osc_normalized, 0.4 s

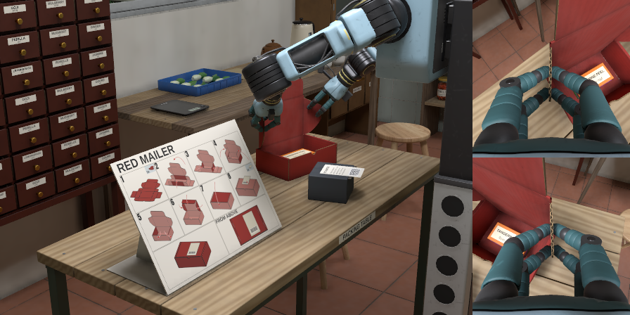R 444 -199 162, 65 16 -75, 24 -97 1, 0, tips 18 -6 131, 19 7 131, -19 8 131, -19 -5 130. L 501 29 163, 48 -46 -75, -69 -72 0, 0, tips 18 5 130, 19 -7 130, -19 -8 130, -19 5 130. Base. Camera -544 1693 739, 54 -78 -33, -83 -56 -1

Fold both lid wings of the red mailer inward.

[0.014, 0.102, 0.005, 0.008, -0.007, -0.654, 1.00, 0.000, 0.000, 0.000, 0.000, 0.000, 0.000, 0.000, 0.000, 0.000, 0.000, 0.000, 0.000, -0.036, -0.089, 0.006, -0.005, -0.002, 0.659, 1.00, 0.000, 0.000, 0.000, 0.000, 0.000, 0.000, 0.000, 0.000, 0.000, 0.000, 0.000, 0.000, 0.000, 0.000, 0.000]
